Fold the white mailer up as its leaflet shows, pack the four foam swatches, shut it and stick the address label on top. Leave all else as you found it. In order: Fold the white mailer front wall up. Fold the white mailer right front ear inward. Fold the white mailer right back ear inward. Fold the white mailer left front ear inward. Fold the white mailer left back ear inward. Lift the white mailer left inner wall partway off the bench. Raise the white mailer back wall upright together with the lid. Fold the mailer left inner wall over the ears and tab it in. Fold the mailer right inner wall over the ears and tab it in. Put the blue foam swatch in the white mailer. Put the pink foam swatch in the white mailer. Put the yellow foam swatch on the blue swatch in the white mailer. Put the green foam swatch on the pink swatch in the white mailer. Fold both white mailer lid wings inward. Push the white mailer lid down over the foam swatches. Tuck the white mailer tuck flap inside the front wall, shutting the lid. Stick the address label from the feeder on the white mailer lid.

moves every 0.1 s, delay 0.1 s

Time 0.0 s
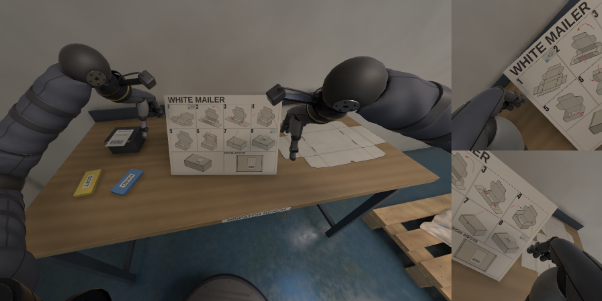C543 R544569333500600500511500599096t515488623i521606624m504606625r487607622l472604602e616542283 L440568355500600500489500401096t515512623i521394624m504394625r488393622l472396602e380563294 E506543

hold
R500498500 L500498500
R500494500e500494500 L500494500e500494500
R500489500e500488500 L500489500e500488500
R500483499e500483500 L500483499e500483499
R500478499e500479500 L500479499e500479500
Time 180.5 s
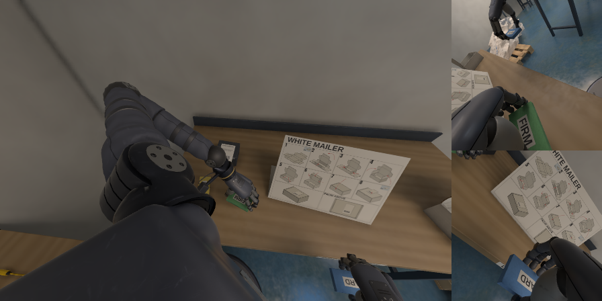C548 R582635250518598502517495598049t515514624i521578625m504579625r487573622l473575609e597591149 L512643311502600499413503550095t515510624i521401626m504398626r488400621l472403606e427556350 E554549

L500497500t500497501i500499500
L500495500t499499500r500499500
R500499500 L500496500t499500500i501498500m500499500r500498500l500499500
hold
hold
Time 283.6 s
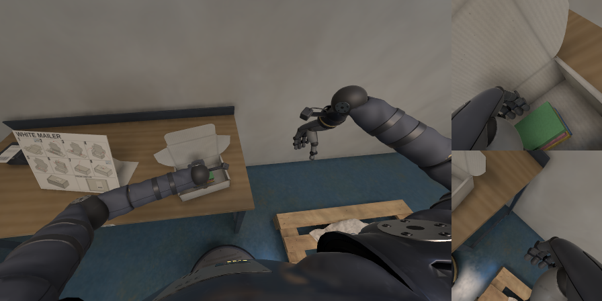C551 R569611339504592460481540590059t515508625i521582625m504583625r487584622l473585609e625573279 L471658342499600502531502405063t515493625i521414625m504414625r488413621l473412609e407601281 E488552

R448502520505499510500t500510500i500488500m500488500r500488500l500488500 L478451486497499494500t500488500i500512500m500512500r500512500l500511500e467479493
R447502520505499510500t500509500i500495500m500489500r500488500l500495500 L464460478496499492500t500489500i500512500m500512500r500512500l500510500e455480479
R448502519506499510500t500509500i500495500m500495500r500494500l500496500 L456469471495500490500t500490500i500510500m500511500l500509500e449481467
R448502519506499510500t500501500i500498500r500496499l500496500 L453474469495500489500t500497500m500505500r500505500l500504500e447478458
R449502519506499510500t501510498i500492499m500496499l500496500 L452475470495499488500t500497500m500503500r500504500l500504500e449473452
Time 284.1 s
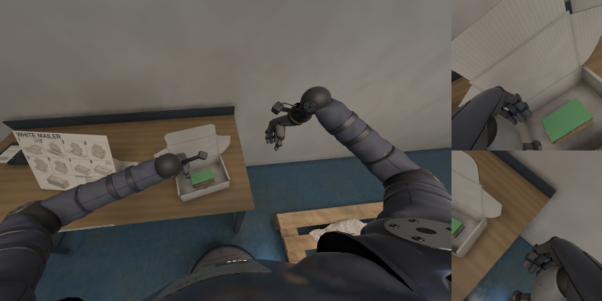C551 R541612350488594469472527592034t515521625i521571625m504571625r487571622l473574609e610589293 L454638331514599495531491406033t515479625i521430626m504430626r488428622l473427610e384591269 E488552

R450503520506499510500t500502499i500499500m500499500 L454471482498499488500
R450503520506499510500t500511498i500497499m500497499 L458466501502500489500t500494499i499504499m500503499
R450503520506499510500t499499501i500502501m500501501 L462464520505501490500t500498500i500501500m500501500
R450503522506499510500t500503500i500498500m500499500 L466464532508501491500t500499500i500499500
R456504529504499508500t500496501i500501501m500501500 L471471541508500493500
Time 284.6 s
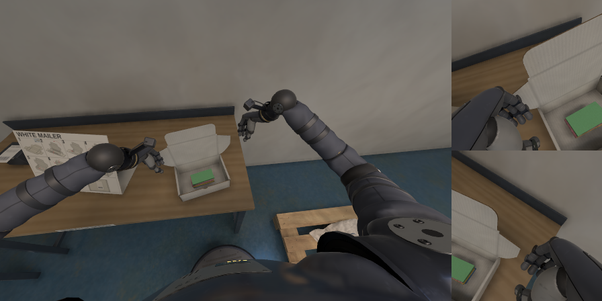C551 R513614362472593478467512594026t515527624i521568625m504569625r487570621l473571609e592598302 L432620334534594500529490405028t515475624i521432625m504432625r488430621l473429610e368576251 E488552

R465503539503500505500i500501500 L475482549505500495500i500499500
R477503535 L483492542502500498500
R490502519 L492497522
L499499504501499500500
R502498498501500501500
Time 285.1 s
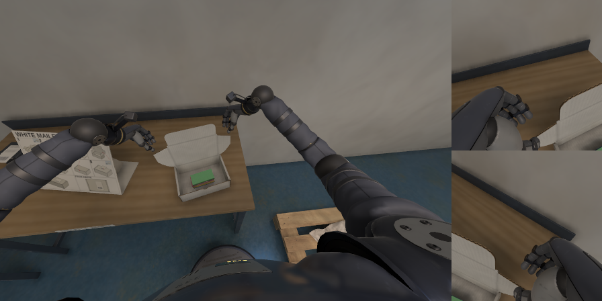C551 R502615374468593480466508594029t515525624i521569625m504569625r487570621l473571609e580598308 L425615349538593504528492404029t515476624i521431625m504431625r488430621l473429610e370576255 E488552

hold
hold
R500501501
hold
L501501500
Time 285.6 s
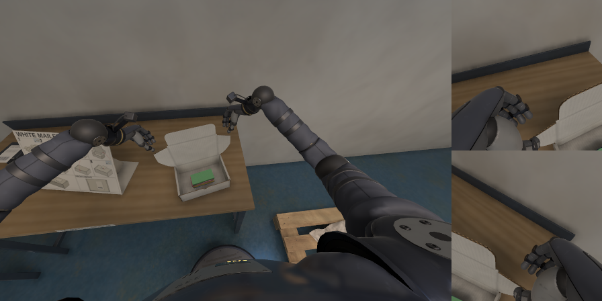C551 R502615374467592481466507594029t515525624i521569625m504569625r487570621l473571609e581598308 L425615350538592505529493405029t515476624i521431625m504431625r488430621l473429610e369576256 E488552

L501501500
hold
hold
R493515499500501500500 L506515502e503503504
R487529498 L512528503499498500500
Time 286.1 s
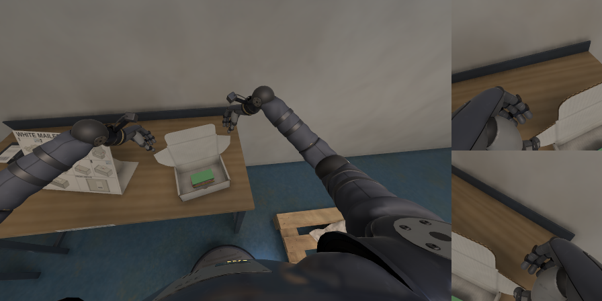C551 R501617375467592481466507594029t515525624i521569625m504569625r487570621l473571609e580599308 L426617350538592505529493405029t515476624i521431625m504431625r488430621l473429610e370577257 E488552

R486532496 L513531503
R489527497 L512526503
R489525496 L511524503
R491522496t500504500i500496500m500496500r500497500l500496500 L510522503t500495500i500504500m500505500r500504500l500504500
R494513497t500505500r500496500l500495500 L506513502i500505500r500505500l500505500
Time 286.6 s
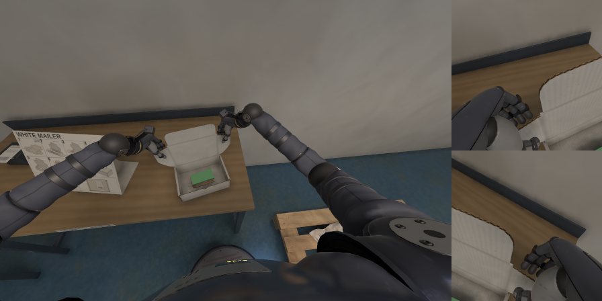C551 R494632373467592481467507594027t515526624i521568625m504568625r487569621l473570609e576605305 L433632352538592505531492405027t515475624i521432625m504432626r488431622l472430610e375584260 E488552

Rt500505500i500495500m500496500r500496500l500495500 L502504500t500495500i500505500m500506500r500505500l500505500
R501499499t500504500i500495500m500496500r500496500l500495500 Lt500495500i500505500m500506500r500505500l500506500
R501499499t500504500i500495500m500496500r500496500l500495500 Lt500496500i500505500m500506500r500505500l500506500
Rt500504500i500495500m500496500r500496500l500495500 Lt500495500i500505500m500506500r500505500l500506500
Rt500504500i500495500m500496500r500496500l500495500 Lt500495500i500505500m500506500r500505500l500506500
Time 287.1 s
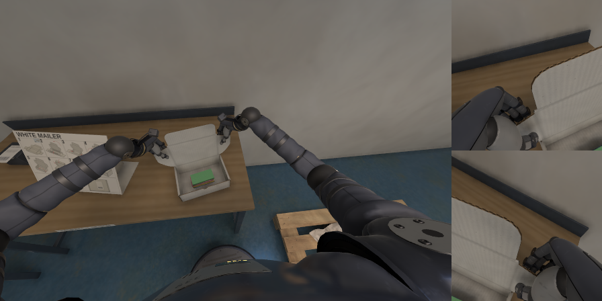C551 R494633372467592481467507594013t515533624i521560625m504562625r487562621l473562609e576606305 L433633352538592505531492405011t515467625i521440625m504442626r488440622l472439610e375585260 E488552

Rt500504500i500495500m500496500r500496500l500495500 Lt500495500i500505500m500506500r500505500l500506500
Rt500504500i500495500m500495500r500496500l500495500 Lt500495500i500505500m500506500r500505500l500506499
Rt499504500i500495500m500495500r500496500l500495500 L500499499t499495500i500506500r500505500
R500499500t499504500i500495500m500495500r500496500l500496500 L500498498t500496498i500502499m500502498r500508500l500505500
Rt500505500i500497500m500495500r500496500l500497500 Lt501485494i499507497m500505497r500506500
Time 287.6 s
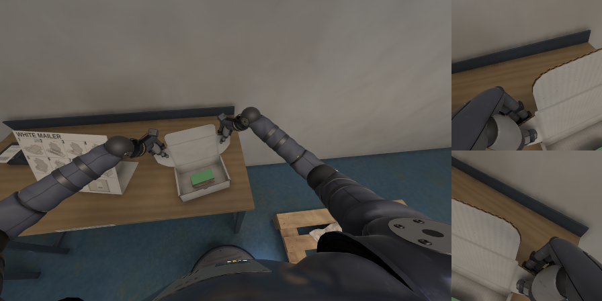C551 R494633372467592481467507594001t515538625i521554626m504555625r487556621l473554609e576605305 L433633352538592505531493405000t515463625i521447626m504447626r487448622l472447609e375584260 E488552

Rt500504499i500496499m500499500r500493500l500496500 L500499500t503475488i499511494m501508495r501504498
Rt502516494i499491496m500498498r500493500 Lt504471486i499513494m501508496r501505498
Rt503526488i498485493m501495496r501494499 Li499513494m501508496r501504498l501501500
Rt504530485i498484492m501494496 Lt503473487r500503498
Ri499482492m501493497r501495498l500499500 Lr500504498
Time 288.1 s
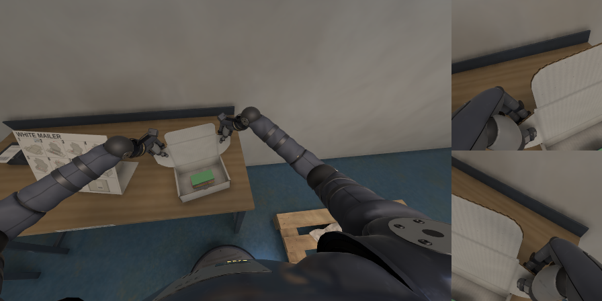C551 R494633372467592481467507594000t515541624i518553626m504553624r487551622l473551609e575605305 L433632352538592505531493405000t516460624i521447625m504448625r488450622l473450610e375584260 E488552

R501500499499505500500t503528486i501481492 L500500499500496500500m500508496r500503499
R501500498498513500500r501496498l500499500 L500500498499488499500
R501500497498519499500r501495498 L501501496498481499500
R501500496498522500500 L502501496498478499500r501504498
R501501496498522500500i498483492m499495498r501496498l501498499 L502501496498478498500e508508507
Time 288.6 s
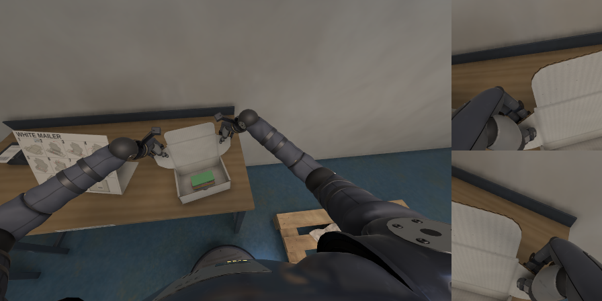C551 R494633372463592487490510599000t516540624i521552626m505552624r487550622l472550610e574608302 L433633351537592512552490415000t516460624i521448625m504448625r487450622l473450610e377588261 E488552

R501501496497522501500 L503500496499478497500e508507507
R500501495497522501500 L503501496499478497500
R499501494498522502500i495485493m501496498l499499500 L504501496499478497500
R499502494498522502500 L504501496499479497500
R499502494497522503500 L505501496499479496500
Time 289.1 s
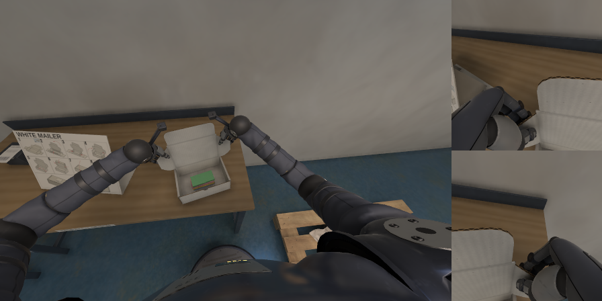C551 R494633370459591500530514594000t516538625i526550625m505551624r487550621l473549609e567613299 L434633349534591525580486442000t516460624i521448625m503448625r487450621l473450610e382593265 E488552

R499503494497522504500e486507495 L505501496500478496500
R499503494497521505500 L505502496501478495500
R499503494497521505500m500497498l501499499 L505502496502479494500
R498504494498521506500 L506503496502480493500e512511503
R498504493498521508500e489507491 L506503496503480492500e512511503
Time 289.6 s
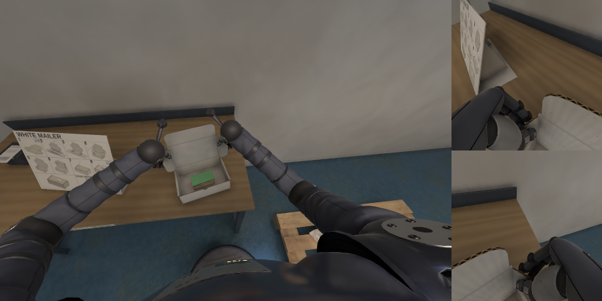C551 R494633367454588511559521578000t516538625i526550625m505551624r487550621l473549609e561616297 L436633347530588537594480473000t516461624i521448625m504449625r487451621l473450610e388598267 E488552

R498504493498520509500m500498499e494504496 L506503496503480492500e513512502
R497505494498520509500e496502498 L506504496504480492500
R497505494499520509500e498500500 L506504497505480492500
R497506494500520510500i494485493r501495498l500501500e502499501 L507505496506480493500
R497506492502519511500e502504495 L508506495509481493500t502471487i499511495
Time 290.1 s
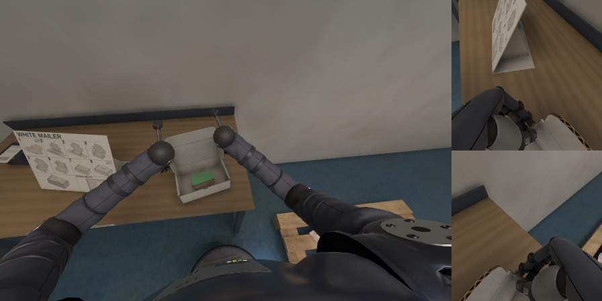C551 R493634364450581531582532548000t515537625i524550625m505552624r487553622l473549609e558618295 L439634345521581555594469510000t515463624i521449624m504447625r487449621l473450610e397606269 E488552

R499509490507515511500 L508508492513486495500e511519485
R502512486513507511500t505532486i499486494r502492496l501499500e514519467 L508511488517494499500e509524471
R504514482517501511500 L509514484520499502500e508528460
R506516481519499510500 L509515482522501503500e507527454
R505517483519498510500 L508517484522503504500t504470487i499509496r502507497e508524451
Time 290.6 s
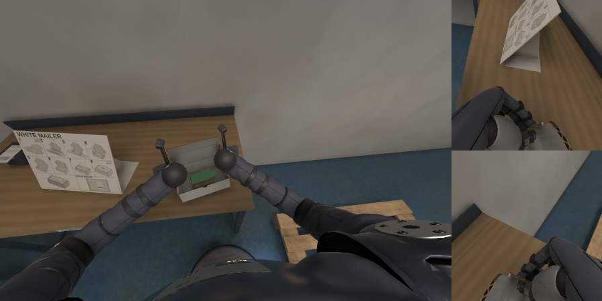C551 R495637358446563555583533544000t514537624i520550625m505554624r487554622l473551610e563624285 L441637340510564577594468515000t514463624i521449624m503447625r487448622l473450610e402615260 E488552

R504519485519497509500i499487494r501493496 L507519486522504504500e509520451
R503520486519497509500e520509456 L506520487521504504500e510517451
R503521487520496508500e510510448 L506520488521504505500e525520442
R502519489516496507500e504507456 L505518491517504504500m501511495r501506497l500501499e534519441
R500512493t506532486m500495499r501494497l500498499e503503478 L503511494509504501500e522510462
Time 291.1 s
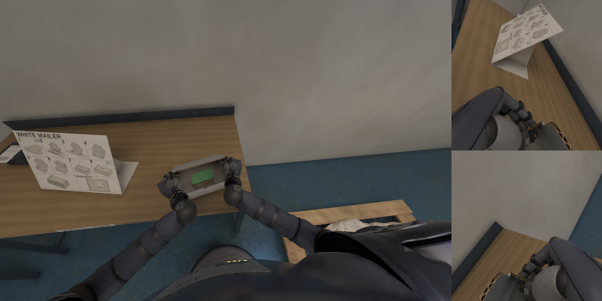C551 R498644350438529573579521558000t514538624i519551625m505554625r487554621l473551610e574630259 L444644332505530595598479501000t515463624i521449624m504446626r488447622l473450609e415629229 E488552

Re502500494
L501503502501503498500
hold
hold
R499503501500497498500t506528488i501487495r501494497l500498499e500501496 L501502501499504501500t504473489i499507497m501510496r500505497e500500494
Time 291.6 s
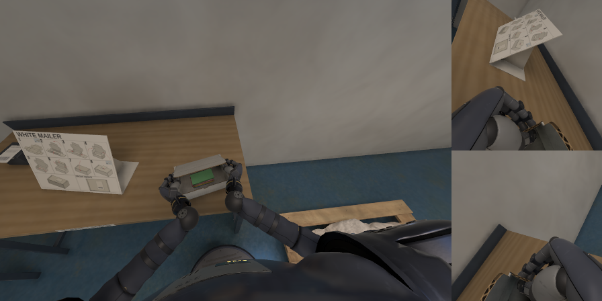C551 R498645349438527574579521558000t514538624i519551625m505554625r488555621l473552609e573630257 L444645331505528596598480500000t515462624i521449624m504446626r488447622l473450609e417629225 E488552

R500502501500496494500t505523491i501490496m500496499r501495498e497502492 L500501500497504504500t503478492i499504498m501508497r500505498e505501490
R500501501500498494500t505520493i500492497m499498499r500496498l499499500 L499501500497502505500t503482494i499503499m501507497r500504498
R500501501500501495500t503517494i498493497r500498499 L499501499498499504500t502488496i499502499m500505498r501503499
R501501501t503515495i499494498m500499500 Lt500496499i500501500m500501500r500501500l499500500
Rt502513496l500499500 Lt500501500i501500500m500498500r500499500l500499500
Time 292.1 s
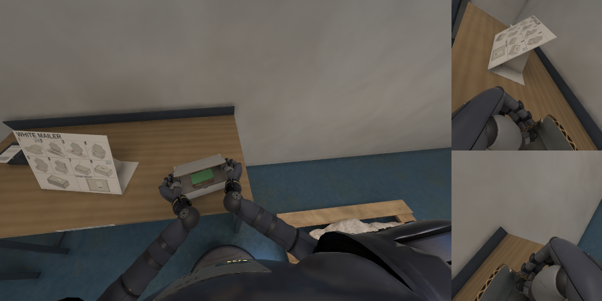C551 R498645349441531575580512558000t516538625i521552626m504554625r488553620l472551609e570631254 L444645331502531595599489501001t515463624i521448625m504447626r488447621l473451609e420630223 E488552

Rt502512496i500495498m500500501r500499500 L499501500499501499500t500502500i501498500m500497500r500497500l500497500
Lt500502500i500497500m500496500r500496500l500496500
Rt502511497 Lt499503499i500495500m500495500r500495500l500495500
Rt501511497i499496499m500499499 Lt499509500i500489501m500489500r500492500l499486500
R500501500 Lt500510500i500489501r500492500
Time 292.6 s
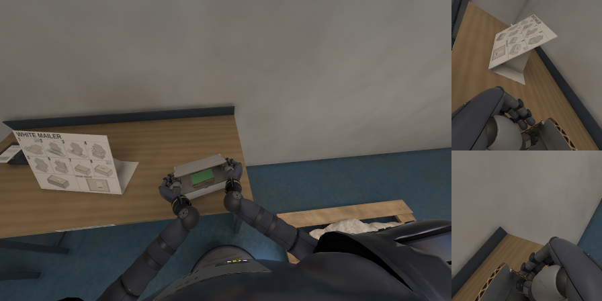C551 R498645350441532574580512558001t516538625i521552626m504554626r488553621l472550609e571631254 L444645331503532595599488501013t515469624i522442625m504440626r487441621l473443609e420630223 E488552

Rt501510497 Lt500507500r500492500l500492500
Lt500501500r500495500l500494500
Rl501499500 Lt500498500
Rt500510497
Rr500499500 L501500499
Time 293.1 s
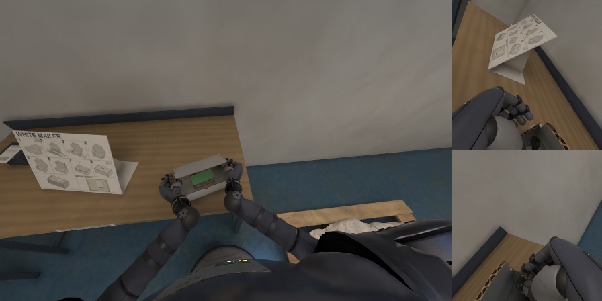C551 R498645349441532574580512559001t516538625i521552626m504554626r488553621l473550610e571631254 L444645331503532595599488501025t515474624i521434626m504433626r487433621l472431609e420630223 E488552

L502498496499501500500
L505495491498502500500
L507492483498503499500
L508489477498504499500
L508488476498505499500
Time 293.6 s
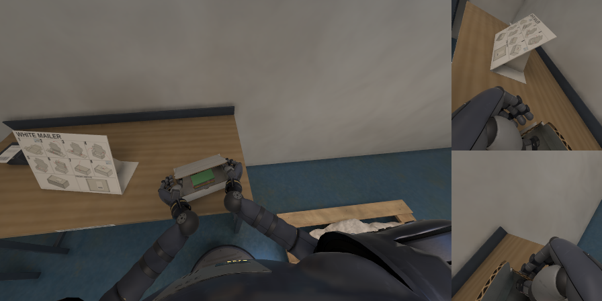C551 R498645349441532574580512559001t516538625i521552626m504554626r488553621l473550610e571631254 L446643325507534594599487498025t515474624i521434626m504433626r487433621l472431609e419630220 E488552

L506488478498505499500
L500488483497505499500e485493488
L493488488496504499500e482492492
L483488492495503498500e479491494
L476489496493502498500t500503500i500496500m500497500r500496500l500496500e476489497
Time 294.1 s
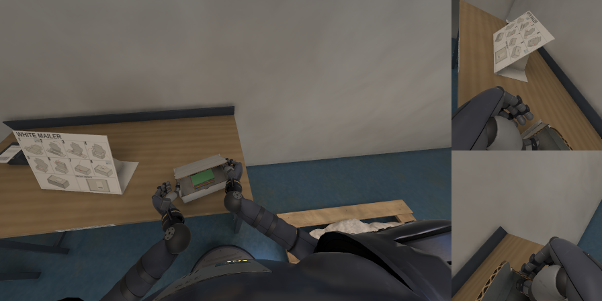C551 R498645349441532574580512559001t516538625i521552626m504554626r488554621l473550610e571631254 L446636316515540590598485490025t515474624i521434626m504433626r487433621l472431609e413627212 E488552

Rt499510497l499498499 L477493506487508501500t500511500i500488500m500488500r500489500l501490500e471488510
L482495517481515504500t500519500i500480500m500480500r500486501l499480500e468487524
L485496522478518505500t500519500i500481500m500482500r500482500l500481499e467485533
L487497522477519505500r500487500e469482538
L487497521477519504500m500495500e472481539
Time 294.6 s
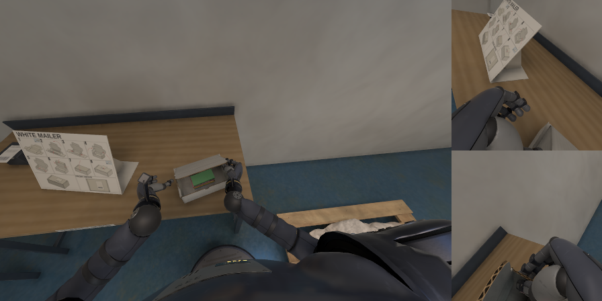C551 R498645349441532574580512559001t516538625i521552626m504554626r488553621l472550609e571631254 L436634321530565569595484474064t515493625i521413626m504413626r487415622l472410609e397620220 E488552

L487497521477519504500r500497500e477481540
L488498522477519505500l500501500e483481542
L488498523477519505500
Rt499510497i500497499l501499500 L488499522477520505500l500500501
L489499522478520504500t500497500i500503500m500503500r500503500l500502501
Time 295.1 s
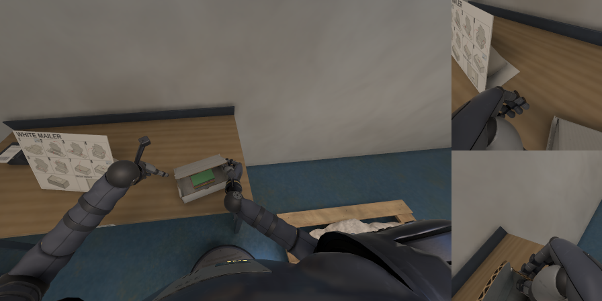C551 R498645349441532574580512559001t516538625i521552626m504554626r488553621l472550609e571631254 L429634332539590518582475448071t515496624i521410626m504410626r487410622l473408608e386608247 E488552

L492500522478520503500i499501500m500501499
L497502523479520503500t500493500i499502500m500502499
L507506524480522500500t500499500i499500500
L518510525482523497500t500495500i500503500m500502500
L526513525483523495500t500502500i501501500m500501501
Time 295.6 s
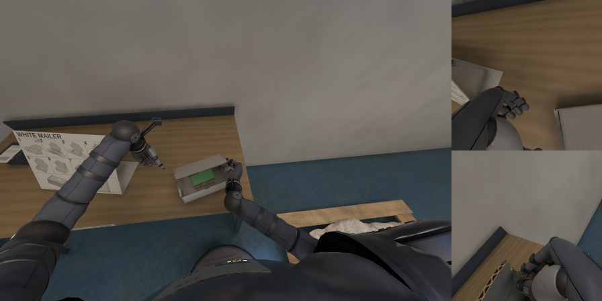C551 R498645349441532574580512559001t516538625i521552626m504554626r488553621l472550610e571631254 L430636343535588468558453434063t515491625i520413626m504413625r487413622l473413610e393600271 E488552

L529515525484523494500
L531516525485523493500
L532517524486521494500
L538519522490516496500
L544521519494509497500
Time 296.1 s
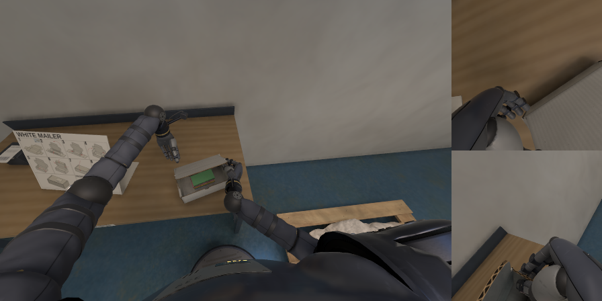C551 R498645349441532574580512559001t516538625i521552626m504554626r488553621l472550610e571631254 L448644354524571434525430433064t515493625i521413626m504413626r487413622l473413610e417592293 E488552

L537521511498504499500
L524520503
Rt498509497m500498499r500499500l501498499 L511519497
L504517494
L501510495
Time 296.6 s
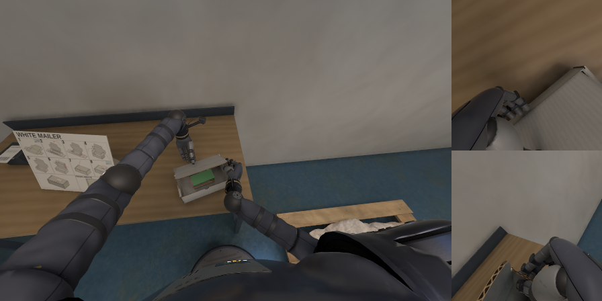C551 R498645349441532574580512559000t515538625i521552626m504554626r487553622l472550610e571631254 L460653356522570432521428434066t515494624i521413626m504413626r487413622l473413610e429592296 E488552

L501505497
Lm500500499
Lt501496500
Lt502495500
Lt502494500
Rt499506498i500498499m500499499l501499500 Lt502493500
Rt500501500i500499500m500499500r500499500l501500500
Rt500499500i500501500m500501500r500501500l500501500 Lt502492501
Rt500498500i500503500m500503500r500503500l500503500
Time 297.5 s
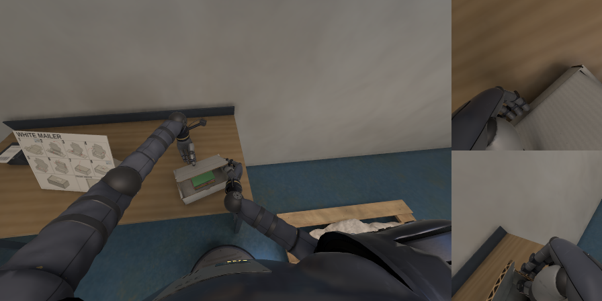C551 R498646349441532574580512559001t515537625i521552626m504554625r487553622l472550610e571631254 L460654355523569432521428434067t514496624i521413626m504413625r487413622l473413610e429593296 E488552

Rt500497500i500503500m500505500r500504500 Lt502492501
Rt500494500i500509500m500507500r500507500l501507500 Ll499497499
Rt500490499i500518499m500510500r500508500l500516500 Lt502493500
Rt500493499r500508500 Lt502494500
Ri500509499r500507500l501506499 Ll499497499
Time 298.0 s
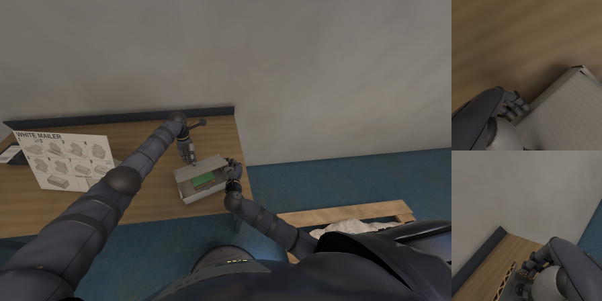C551 R498645349441532574580513559020t515529625i521563626m504564625r487562622l472563610e571631254 L460654355523569432521428434064t515493625i521413626m504413625r487413622l473413610e429593296 E488552

Ri500501500r500504500l501504499
R501500498 Lt502495500
R501497494499499499500
R503494488498498499500i500499500 Lt502496500
R506491480497496500500
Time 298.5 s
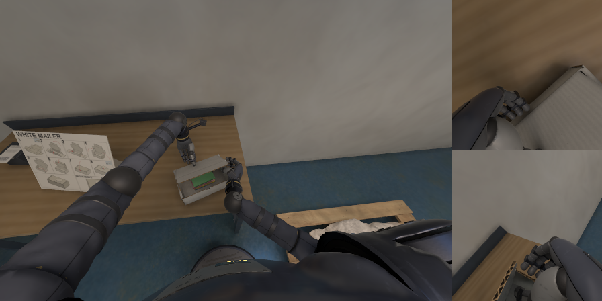C551 R498645348440533573580513559025t515526624i521567625m504567625r487567622l473570609e572631253 L460654355523569432521428434063t515492625i521413626m504413625r487413622l473413610e429593296 E488552

R509489476497495500500
R510487476498495499500
R510487481498496499500e521493494 Lt501497500
R511488489497496499500
R514489498496496499500
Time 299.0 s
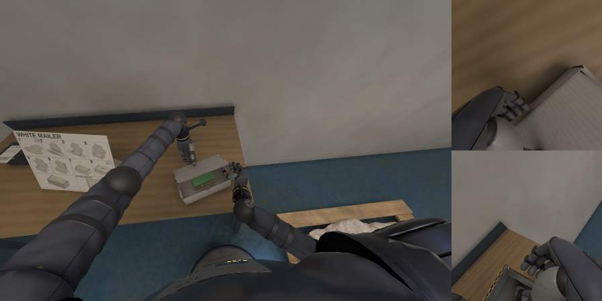C551 R503638336435537566575515565025t515526624i521567625m504567625r487567622l473570609e584627248 L460654355523569432521428434063t516492624i521413626m504413625r487413622l473412610e429593296 E488552

R519489506494497498500
R520489508495495496500 Lt500498500
R514489502498486490500e536478523
R508489496500477485500
R505489493501473484500 Lt500498500
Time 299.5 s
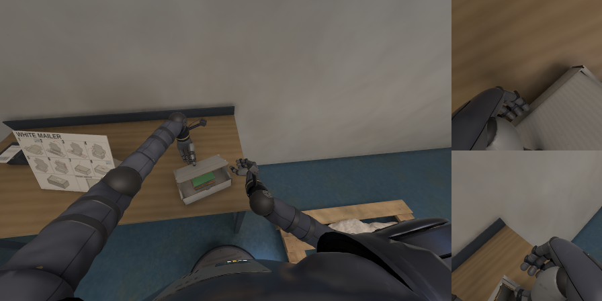C551 R511633336430549552565512575025t515526624i521567625m504567625r487567622l473570609e600617257 L460654355523569432521428434064t516492624i521413626m504413625r487413622l473412610e429593296 E488552

R503489491501472484500
R502489491501472484500 Lt500498500
R502489492501473484500 Lt500499500
R502489492501473484500
R502489491501472484500
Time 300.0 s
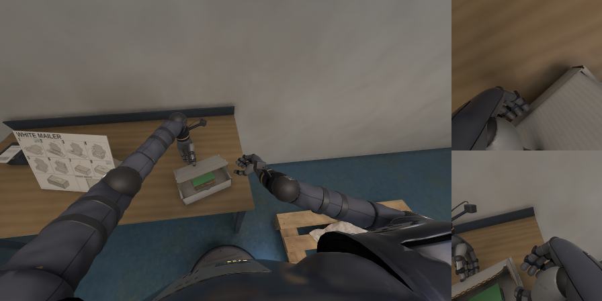C551 R512629331430568520525498597025t515526624i521567625m504567625r487567622l473570609e615600269 L460654355523570432521428434064t515492624i521413626m504413625r487413622l473412610e429593296 E488552

R501489490501472484500
R500488490500473484500
R496488489499473484500 L499501499500500500500
R487488487497476484500
R472487482494483484500e466510544 Lt499499500
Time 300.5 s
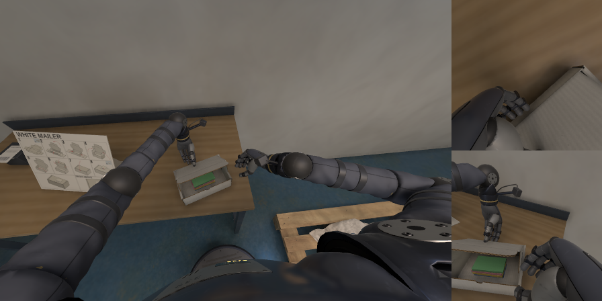C551 R513623325451587489474498597025t515526624i521567625m504567625r487567622l473570609e620582282 L460654355523569432521428434064t516493624i521413626m504413625r487413622l473412610e429593296 E488552

R457486478490490484500e444520557
R448486477488496485500
R444487478488501486500
R444488478488503486500
R445487477488503487500
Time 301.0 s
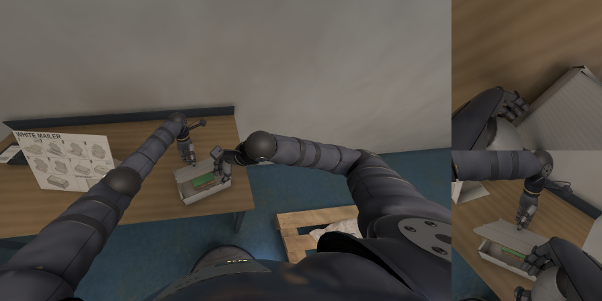C551 R489616312481592464463527589025t515526624i521567625m504567625r487567622l473570609e579591314 L460654355523569432521428434064t515493624i521413626m504413625r487413622l473412610e429593295 E488552

R444487477488503487500e415483528
R453489480489502489500e434469523
R475494489 L500500500
R493498497
R502500500
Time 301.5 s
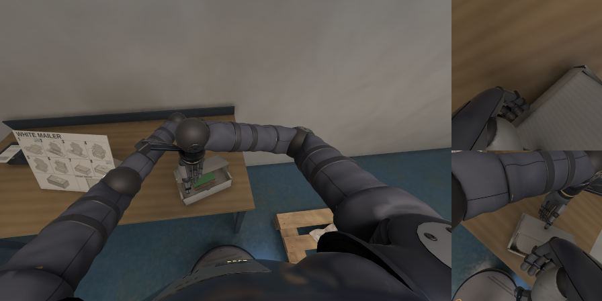C551 R468611303496586450472547584025t515526624i521567625m504567625r487567622l473570609e553583323 L460655355523569432521428434064t515493624i521413626m504413625r487413622l473412610e430593296 E488552

hold
R500500500500500500500 Lt501500500
hold
hold
L500501500
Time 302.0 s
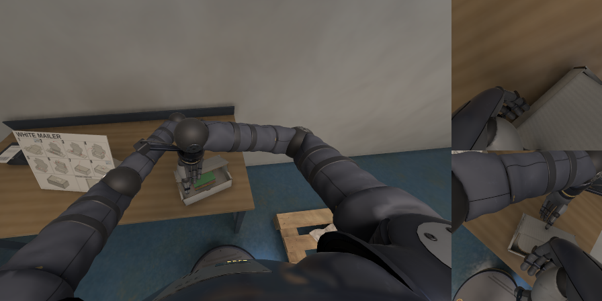C551 R468611303495586450472547584025t515526624i521567625m504567625r487567622l473570609e552583323 L460654355523569432521428434064t515493624i521413626m504413625r487413622l473412610e429593296 E488552

hold
Lt500500501
hold
hold
Lt500499500
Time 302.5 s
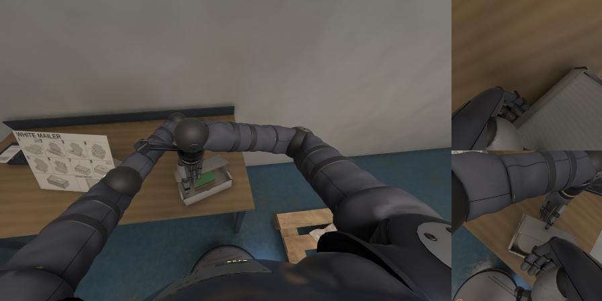C551 R468611303495586450472547584025t515526624i521567625m504567625r487567622l473570609e552583323 L460655355523569432521428434065t515494625i521413626m504413625r487413622l473412610e429593296 E488552

hold
R503503501500498500500
R507509502500495500500 Lt500499499
R508512503499494500500
R507512504499494500500
